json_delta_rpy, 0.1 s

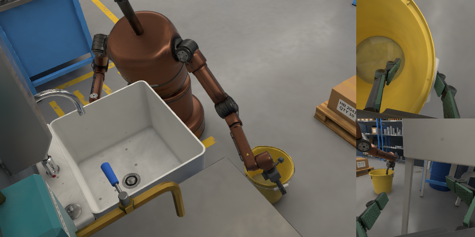R 450 -95 472, 46 89 -7, 84 -41 35, 138. L 524 793 211, -7 36 -93, 85 51 13, 78. Camera 1650 675 1918, -66 -24 -72, -23 97 -11

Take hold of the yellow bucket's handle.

{"left": {"position": {"x": -2.6, "y": -1.3, "z": 12.2}, "rotation": {"roll": -0.2, "pitch": 0.0, "yaw": 0.0}}}
